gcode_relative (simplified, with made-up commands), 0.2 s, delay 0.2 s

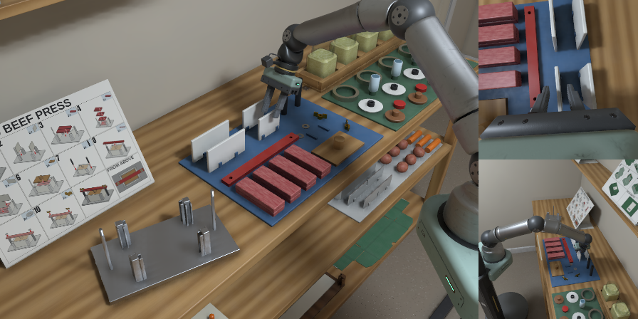R 416 -519 91, 34 28 -90, 63 -77 0, 34. Base. Camera 624 676 892, -7 -77 -63, -99 10 -1

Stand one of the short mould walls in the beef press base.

G91 G1 X0.0 Y-0.3 Z-0.5
